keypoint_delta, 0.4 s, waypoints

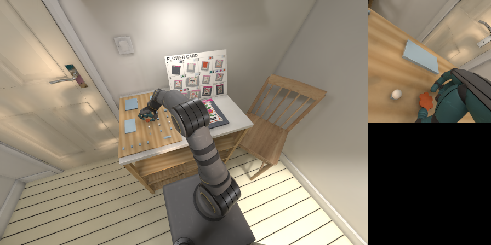R -220 563 488, 0 100 0, -98 0 21, 22, tips 14 15 91, 13 64 92, 6 36 62. Base. Head -18 50. Camera 579, 0 77 64, 100 0 0

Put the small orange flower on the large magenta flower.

R500500500492501502508501498t500505500i501494500m500500498 B500500500 E501500
